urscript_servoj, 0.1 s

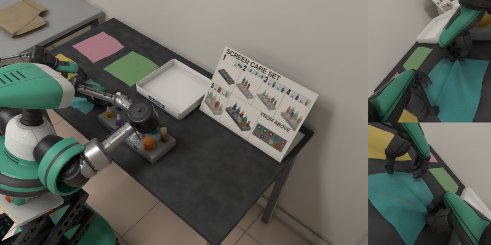R joints 132 21 -92 124 68 -81 85, 456 77 14, 3 -1 -100, 94 35 3, 0, tips 17 44 122, 22 58 125, 4 57 124, -12 53 122, -28 55 109. L joints 116 90 -74 140 88 -65 25, 468 219 33, 3 -1 -100, -88 47 -4, 56, tips 14 -12 125, 21 -82 126, 4 -82 126, -12 -83 122, -28 -85 109. Torso joints 60. Base. Camera -159 -912 1124, 52 41 -75, 62 -78 1
servoj([2.2978, 0.3688, -1.6066, 2.1566, 1.1785, -1.4110, 1.4906]) # right
rq_move(255) # right
set_thumb([0.017, 0.044, 0.122]) # right
set_index([0.022, 0.058, 0.125]) # right
set_middle([0.004, 0.057, 0.124]) # right
set_ring([-0.012, 0.053, 0.122]) # right
set_little([-0.028, 0.055, 0.109]) # right
servoj([2.0235, 1.5774, -1.3002, 2.4389, 1.5304, -1.1400, 0.4325]) # left
rq_move(107) # left
set_thumb([0.014, -0.012, 0.125]) # left
set_index([0.021, -0.082, 0.126]) # left
set_middle([0.004, -0.082, 0.126]) # left
set_ring([-0.012, -0.083, 0.122]) # left
set_little([-0.028, -0.085, 0.109]) # left
set_torso([0.060])
set_base([0.000, 0.000, 0.0000])

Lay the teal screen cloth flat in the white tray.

servoj([2.2963, 0.3668, -1.6086, 2.1553, 1.1774, -1.4096, 1.4909]) # right
set_thumb([0.017, 0.057, 0.117]) # right
set_index([0.021, 0.047, 0.121]) # right
set_middle([0.004, 0.052, 0.122]) # right
servoj([2.0224, 1.5717, -1.2993, 2.4424, 1.5264, -1.1497, 0.4397]) # left
rq_move(89) # left
set_thumb([0.015, -0.009, 0.125]) # left
set_index([0.021, -0.085, 0.126]) # left
set_middle([0.004, -0.085, 0.126]) # left
set_ring([-0.013, -0.086, 0.122]) # left
set_little([-0.028, -0.088, 0.109]) # left
